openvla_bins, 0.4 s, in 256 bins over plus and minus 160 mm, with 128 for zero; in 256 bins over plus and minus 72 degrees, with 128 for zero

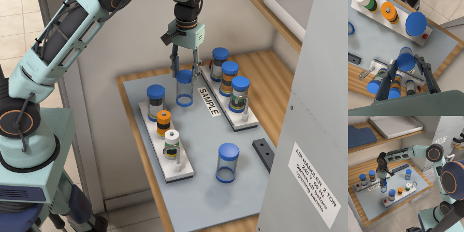R 36 -134 1336, 0 73 68, -86 -35 37, 56. Base. Camera 989, 1 -73 -68

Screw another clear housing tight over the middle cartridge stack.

115 130 79 128 73 76 96 128 128 128
